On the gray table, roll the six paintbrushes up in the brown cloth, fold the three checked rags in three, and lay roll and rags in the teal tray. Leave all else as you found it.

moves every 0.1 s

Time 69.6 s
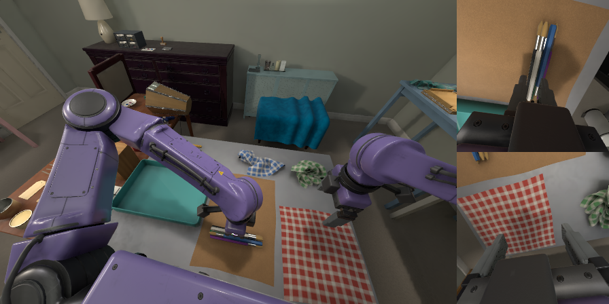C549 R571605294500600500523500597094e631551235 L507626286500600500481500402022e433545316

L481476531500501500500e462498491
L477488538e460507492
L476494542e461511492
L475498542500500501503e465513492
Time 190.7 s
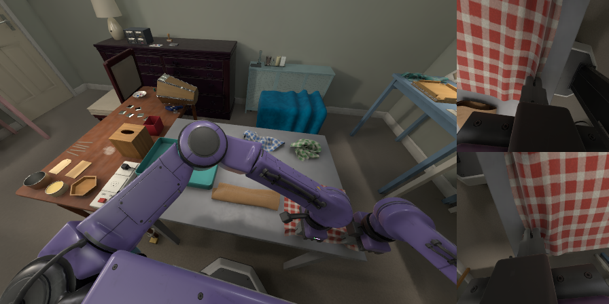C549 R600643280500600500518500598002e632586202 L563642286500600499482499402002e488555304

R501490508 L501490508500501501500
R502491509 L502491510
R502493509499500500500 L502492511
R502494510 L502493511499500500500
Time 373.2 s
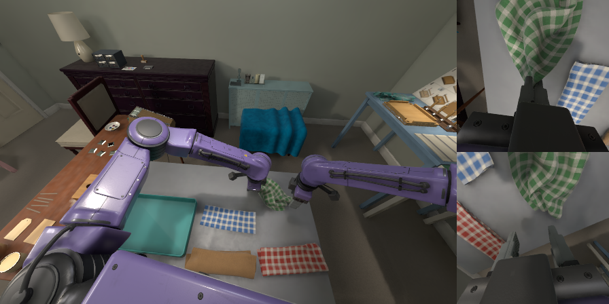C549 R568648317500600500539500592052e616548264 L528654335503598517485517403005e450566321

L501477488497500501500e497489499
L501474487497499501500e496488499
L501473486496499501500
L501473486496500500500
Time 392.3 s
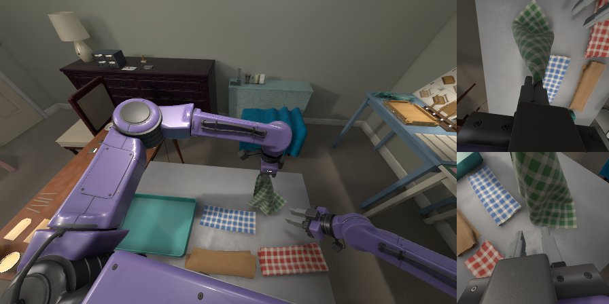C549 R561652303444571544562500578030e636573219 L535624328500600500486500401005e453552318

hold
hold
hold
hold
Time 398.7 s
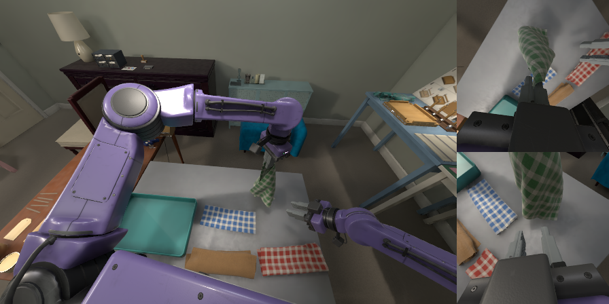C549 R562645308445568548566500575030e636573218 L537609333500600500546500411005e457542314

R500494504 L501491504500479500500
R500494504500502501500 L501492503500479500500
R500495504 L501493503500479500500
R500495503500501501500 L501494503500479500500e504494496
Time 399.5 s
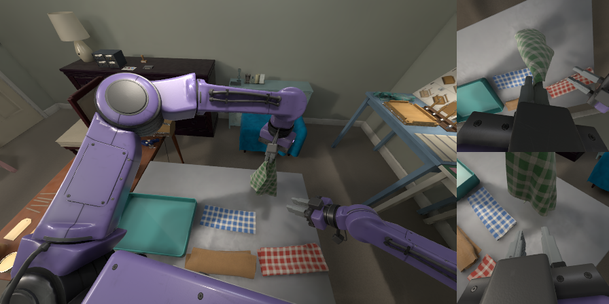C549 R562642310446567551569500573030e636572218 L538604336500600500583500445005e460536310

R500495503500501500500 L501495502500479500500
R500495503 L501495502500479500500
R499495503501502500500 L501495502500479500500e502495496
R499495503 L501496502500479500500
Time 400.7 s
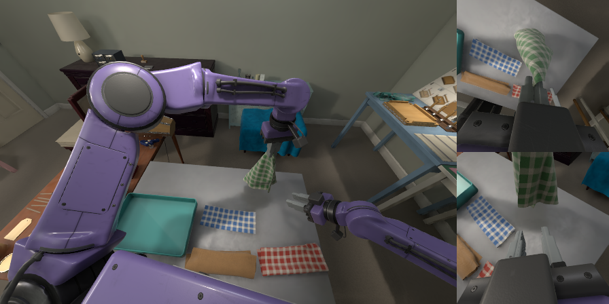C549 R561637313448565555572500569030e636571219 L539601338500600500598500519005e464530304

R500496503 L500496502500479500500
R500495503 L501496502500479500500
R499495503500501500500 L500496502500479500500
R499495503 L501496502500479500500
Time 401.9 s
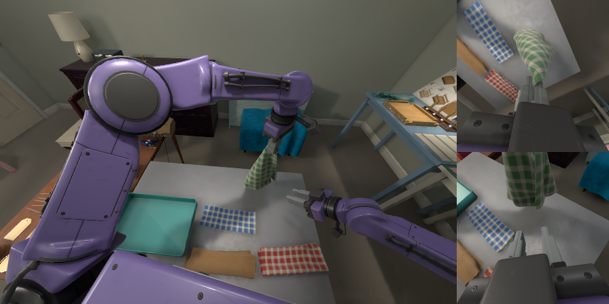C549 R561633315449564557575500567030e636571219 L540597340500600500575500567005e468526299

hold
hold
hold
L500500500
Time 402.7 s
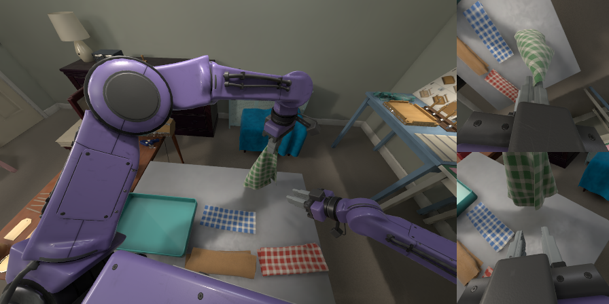C549 R561634315449564557575500567030e636571219 L540598340500600500575500567005e468526299

hold
hold
hold
hold
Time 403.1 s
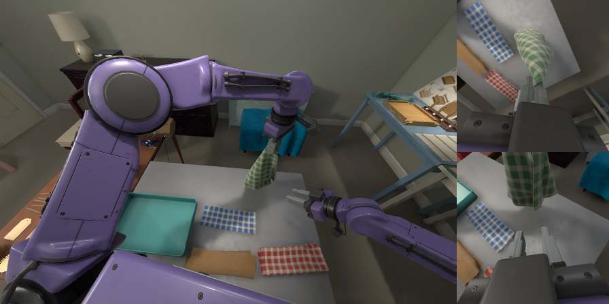C549 R561633315449564557575500567030e636571219 L540597340500600500575500567005e468526299

hold
hold
hold
hold
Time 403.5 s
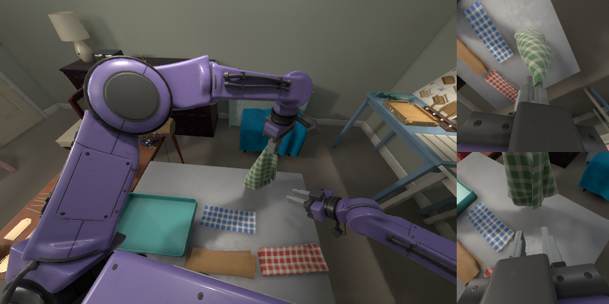C549 R561633315449564557575500567030e636571219 L540598340500600500575500566005e468526299

hold
hold
hold
hold
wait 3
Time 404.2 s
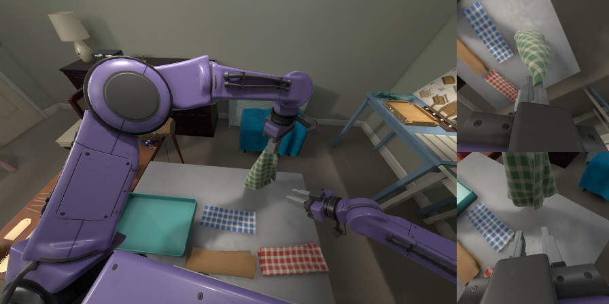C549 R561633315449564557575500567030e636571219 L540597340500600500575500567005e468526299

hold
hold
hold
hold
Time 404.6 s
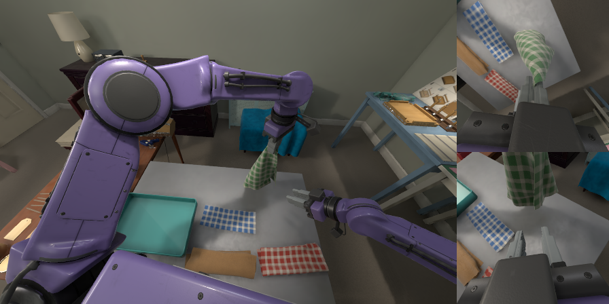C549 R561633315449564557575500567030e636571219 L540597340500600500575500567005e468526299

hold
hold
hold
hold
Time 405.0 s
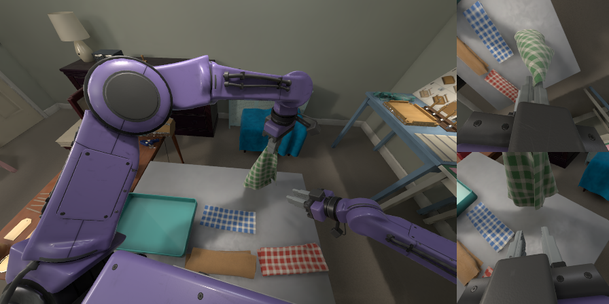C549 R561633315449564557575500567030e636571219 L540598340500600500575500566005e468526299

hold
hold
hold
hold
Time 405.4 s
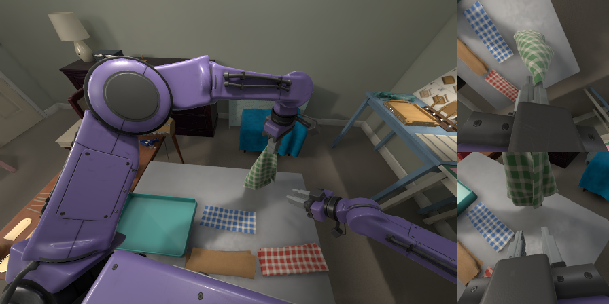C549 R561634315449564557575500567030e636571219 L540597340500600500575500567005e468526299

hold
hold
hold
hold
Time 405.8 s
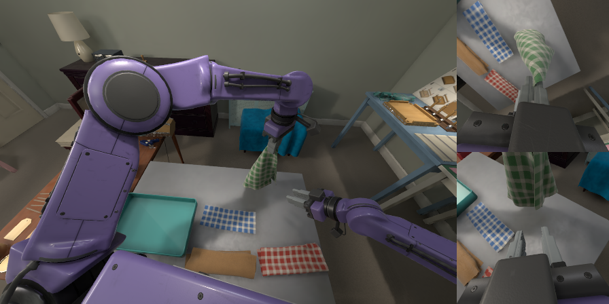C549 R561633315449564557575500567030e636571219 L540597340500600500575500567005e468526299

hold
hold
hold
hold
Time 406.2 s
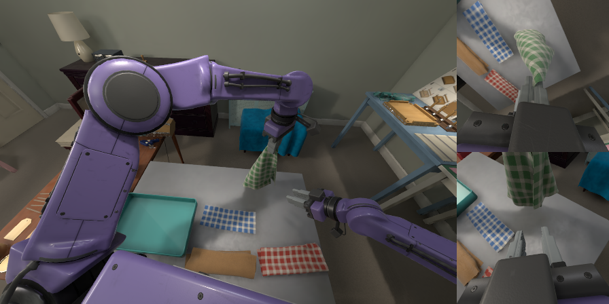C549 R561633315449564557575500567030e636571219 L540597340500600500575500567005e468526299

hold
hold
hold
hold
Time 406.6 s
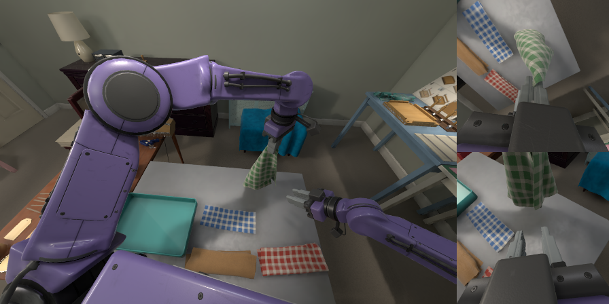C549 R561633315449564557575500567030e636571219 L540597340500600500575500566005e468526299

hold
hold
hold
hold
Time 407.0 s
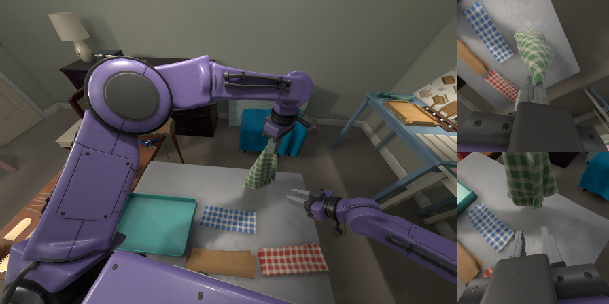C549 R561633315449564557575500567030e636571219 L540597340500600500575500567005e468526299

hold
hold
hold
hold
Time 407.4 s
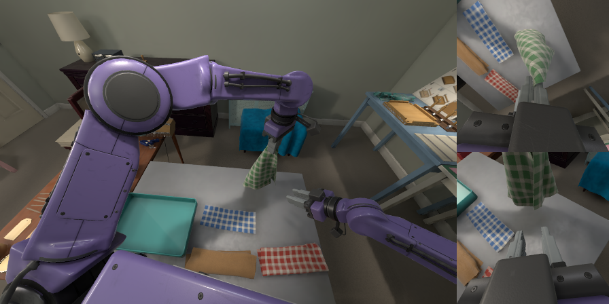C549 R561633315449564557575500567030e636571219 L540597340500600500575500567005e468526299

hold
hold
hold
hold
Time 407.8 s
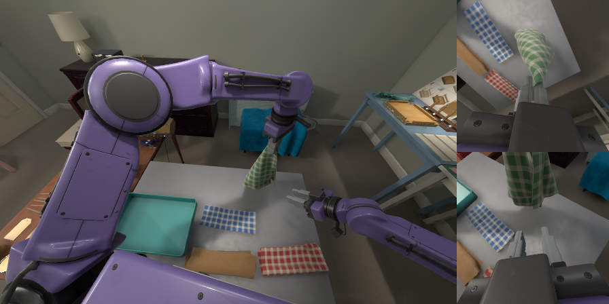C549 R561633315449564557575500567030e636571219 L540598340500600500575500567005e468526299

hold
hold
hold
hold
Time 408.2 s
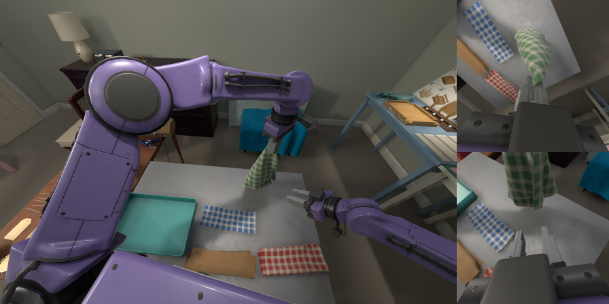C549 R561633315449564557575500567030e636571219 L540598340500600500575500567005e468526299

hold
hold
hold
hold
hold
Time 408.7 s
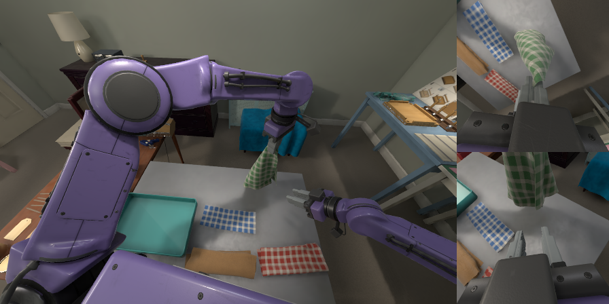C549 R561633315449564557575500567030e636571219 L540598340500600500575500567005e468526299

hold
hold
hold
hold
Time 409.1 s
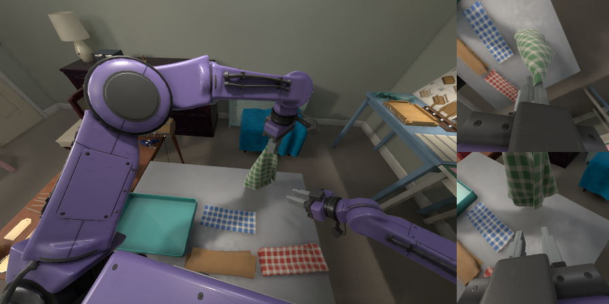C549 R561633315449564557575500567030e636571219 L540597340500600500575500567005e468526299

hold
hold
hold
hold
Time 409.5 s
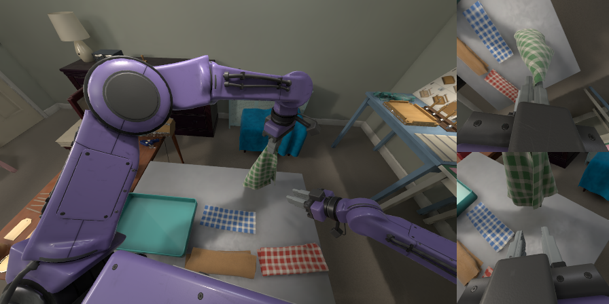C549 R561633315449564557575500567030e636571219 L540597340500600500575500566005e468526299

hold
hold
hold
hold
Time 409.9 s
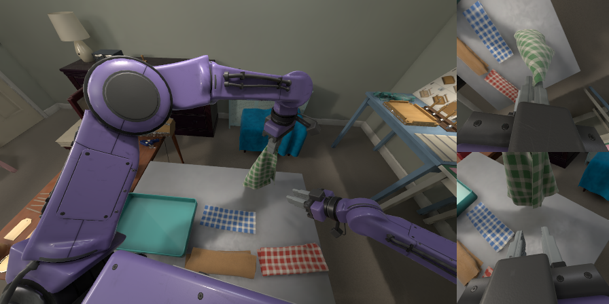C549 R561633315449564557575500567030e636571219 L540597340500600500575500567005e468526299

hold
hold
hold
hold
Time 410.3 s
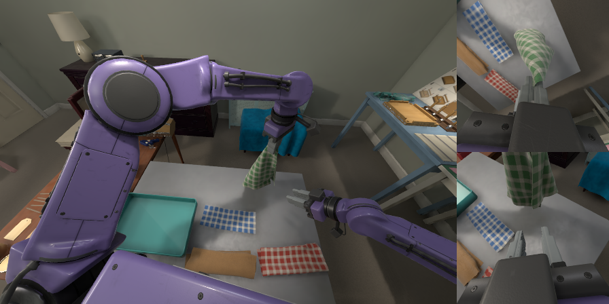C549 R561633315449564557575500567030e636571219 L540598340500600500575500566005e468526299

hold
hold
hold
hold
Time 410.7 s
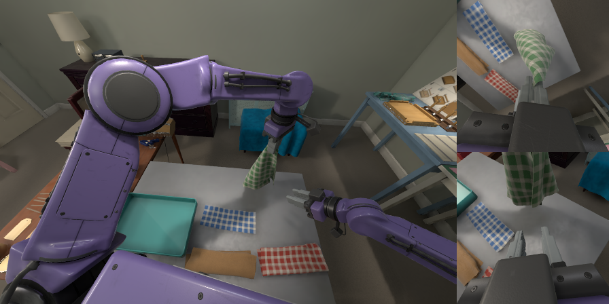C549 R561633315449564557575500567030e636571219 L540597340500600500575500567005e468526299

hold
hold
hold
hold
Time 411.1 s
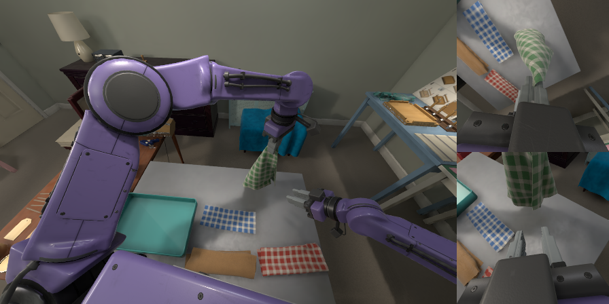C549 R561633315449564557575500567030e636571219 L540598340500600500575500566005e468526299

hold
hold
hold
hold
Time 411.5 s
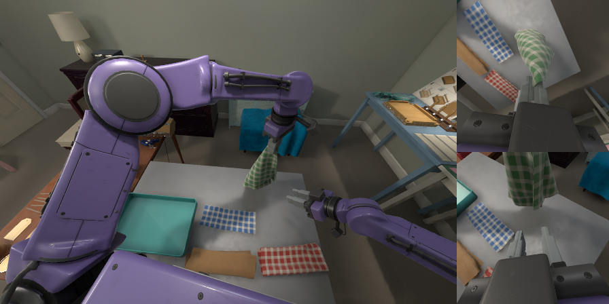C549 R561633315449564557575500567030e636571219 L540597340500600500575500567005e468526299

hold
hold
hold
hold
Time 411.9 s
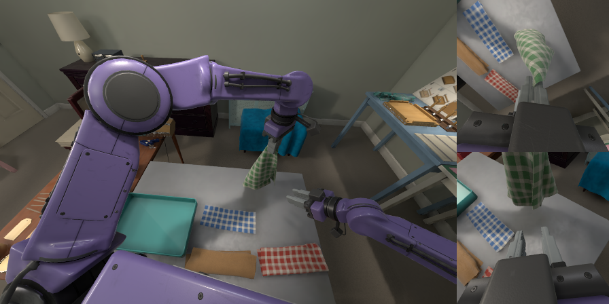C549 R561633315449564557575500567030e636571219 L540597340500600500575500567005e468526299

hold
hold
hold
hold
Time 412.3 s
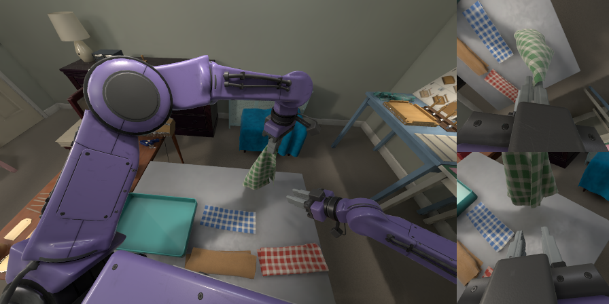C549 R561634315449564557575500567030e636571219 L540597340500600500575500567005e468526299

hold
hold
hold
hold
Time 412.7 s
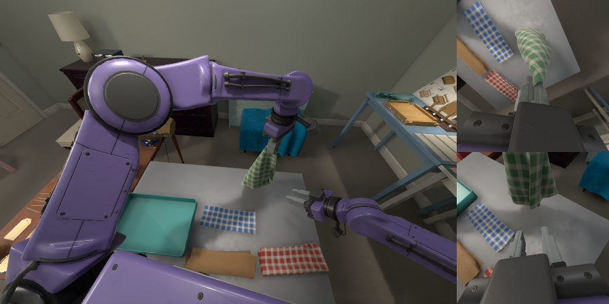C549 R561633315449564557575500567030e636571219 L540597340500600500575500567005e468526299

hold
hold
hold
hold
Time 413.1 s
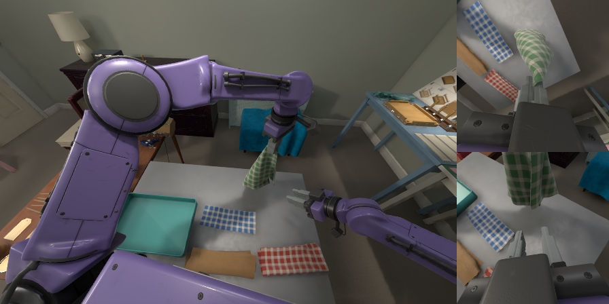C549 R561634315449564557575500567030e636571219 L540597340501600500575500566005e468526299

hold
hold
hold
hold
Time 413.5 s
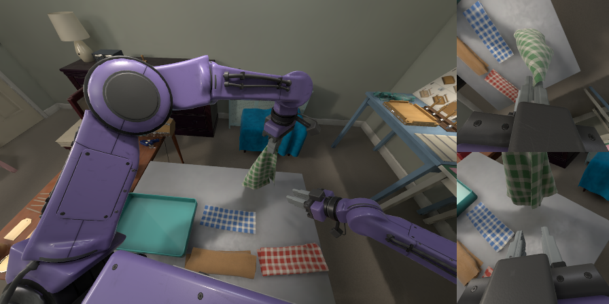C549 R561633315449564557575500567030e636571219 L540597340500600500575500567005e468526299

hold
hold
hold
hold
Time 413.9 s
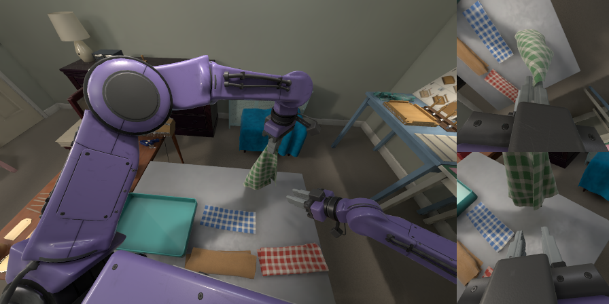C549 R561633315449564557575500567030e636571219 L540597340500600500575500567005e468526299

hold
hold
hold
hold
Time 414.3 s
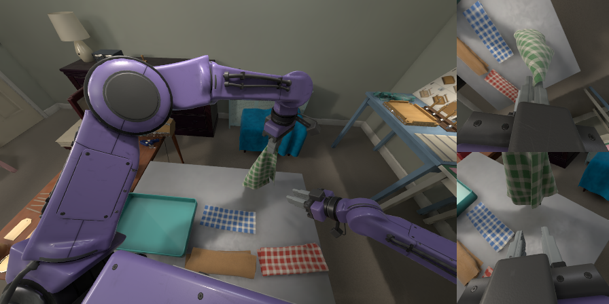C549 R561633315449564557575500567030e636571219 L540597340500600500575500567005e468526299

hold
hold
hold
hold
